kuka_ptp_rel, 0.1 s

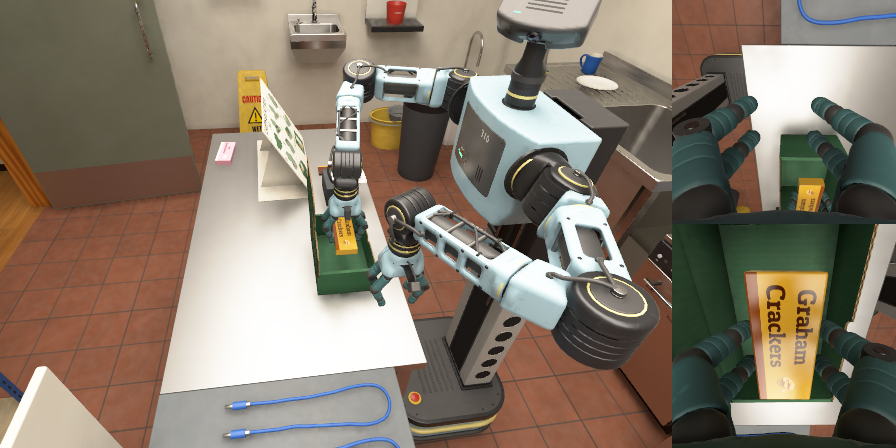R joints 92 24 -107 105 87 -74 -99, 409 -39 113, 0 0 -100, -100 1 0, 52, tips 19 -33 131, 19 36 131, -19 35 131, -19 -34 131. L joints 103 74 -104 136 92 -87 -118, 344 239 195, 0 0 -100, 100 0 0, 46, tips 18 32 131, 19 -31 131, -19 -32 131, -19 31 131. Torso joints 779. Base. Camera 548 727 834, -11 -74 -66, -99 13 2

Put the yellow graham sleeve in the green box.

R: PTP_REL {A1 -2.03, A2 -0.64, A3 -1.03, A4 -1.52, A5 -1.84, A6 1.49, A7 -0.06}
R: GRIP(37.7)
L: GRIP(46.6)
